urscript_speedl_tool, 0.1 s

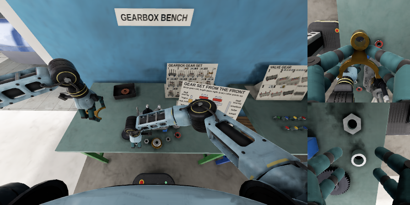R -100 666 217, 0 100 0, -1 0 -100, 45, tips 19 -31 131, 19 31 131, -19 31 131, -19 -31 131. L -269 409 263, 0 100 0, 0 0 100, 15, tips 19 16 129, 19 -15 128, -19 -37 131, -19 38 131. Base. Head 0 52. Camera 728, 0 78 62, 100 0 0

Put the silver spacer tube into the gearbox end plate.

speedl(in_tool([0.009, -0.001, 0.077, 0.00, 0.00, 0.00]), a=5) # right
rq_move(151) # right
set_thumb([0.000, 0.000, 0.000]) # right
set_index([0.000, 0.000, 0.000]) # right
set_middle([0.000, 0.000, 0.000]) # right
set_ring([0.000, 0.000, 0.000]) # right
speedl(in_tool([0.000, 0.000, 0.000, 0.00, 0.00, 0.00]), a=5) # left
rq_move(255) # left
set_thumb([0.000, 0.000, 0.000]) # left
set_index([0.000, 0.000, 0.000]) # left
set_middle([0.000, 0.000, 0.000]) # left
set_ring([0.000, 0.000, 0.000]) # left
set_base([0.000, 0.000, 0.00])
set_head([0.00, 0.00])
